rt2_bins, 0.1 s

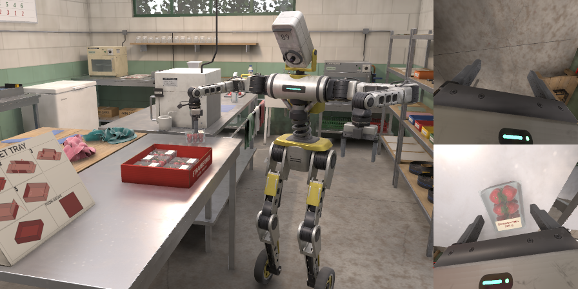R 121 -585 75, 0 1 -100, -72 -69 -1, 100. L 420 400 152, 0 0 -100, 0 100 0, 101. Base. Camera 1910 755 586, -80 -53 -26, -55 83 0

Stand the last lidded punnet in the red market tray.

0 128 128 123 127 128 127 24 128 128 128 128 128 128 22 128 128 128
